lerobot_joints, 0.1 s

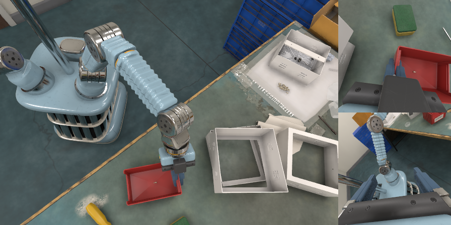R joints -4 8 18 82 39 99 118, 354 -34 220, -37 78 -50, 91 21 -35, 94. L joints 16 12 -29 71 13 54 -36, 509 619 51, 58 14 -80, 28 -96 3, 7. Torso joints 255. Camera 562 566 680, -40 1 -92, -9 99 5
{"right_j1.pos": -4.0, "right_j2.pos": 7.7, "right_j3.pos": 17.5, "right_j4.pos": 81.8, "right_j5.pos": 39.4, "right_j6.pos": 98.9, "right_j7.pos": 117.7, "right_grip.pos": 100, "left_j1.pos": 16.2, "left_j2.pos": 12.1, "left_j3.pos": -29.2, "left_j4.pos": 70.9, "left_j5.pos": 13.4, "left_j6.pos": 53.8, "left_j7.pos": -35.9, "left_grip.pos": 7, "t1.pos": 254.9}

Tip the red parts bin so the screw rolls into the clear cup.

{"right_j1.pos": -3.9, "right_j2.pos": 7.7, "right_j3.pos": 17.5, "right_j4.pos": 81.8, "right_j5.pos": 39.5, "right_j6.pos": 98.9, "right_j7.pos": 117.6, "right_grip.pos": 100, "left_j1.pos": 12.8, "left_j2.pos": 13.2, "left_j3.pos": -30.8, "left_j4.pos": 62.6, "left_j5.pos": 5.5, "left_j6.pos": 62.9, "left_j7.pos": -30.2, "left_grip.pos": 0, "t1.pos": 255.1}
